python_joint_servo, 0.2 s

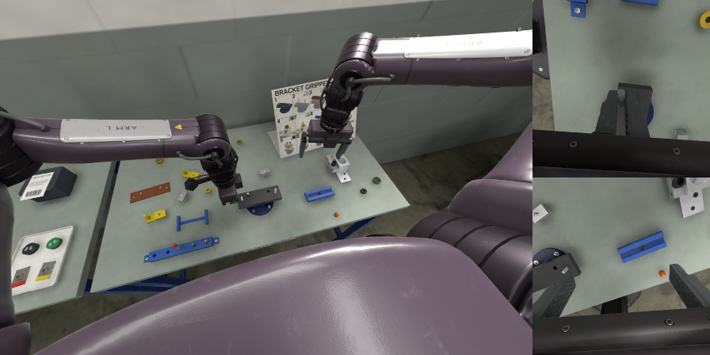R joints 133 58 -136 115 -74 15 -20, 431 -301 233, 0 0 -100, -33 -94 0, 110. L joints 99 13 -112 102 -70 5 87, 409 10 136, -1 1 -100, 100 -2 -1, 8. Torso joints 800. Base. Camera 123 -23 677, 52 -16 -84, -30 -96 0
right.servo_j([2.321, 1.020, -2.371, 2.014, -1.290, 0.268, -0.349])
right.gripper.move(0.110)
left.servo_j([1.732, 0.230, -1.947, 1.786, -1.214, 0.087, 1.524])
left.gripper.move(0.008)
torso.move(0.800)
base.move(0.000, 0.000, 0.000)

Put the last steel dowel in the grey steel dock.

right.servo_j([2.321, 1.019, -2.370, 2.015, -1.290, 0.269, -0.348])
left.servo_j([1.733, 0.067, -1.937, 1.626, -1.206, 0.141, 1.539])
left.gripper.move(0.000)
